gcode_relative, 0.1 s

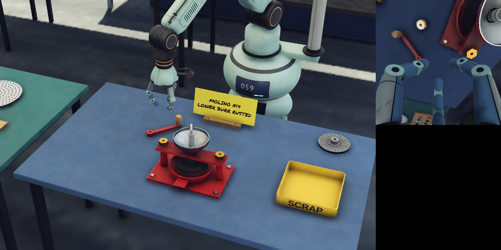R 527 -205 998, 0 -1 -100, 99 -17 0, 42, tips 0 -29 147, 25 15 146, -25 14 147. Base. Camera 2041 475 2047, -77 -30 -57, -36 93 0

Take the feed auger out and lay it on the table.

G91 G1 X12.6 Y18.4 Z8.3 A0.1 B0.1 C-3.2 S42.2
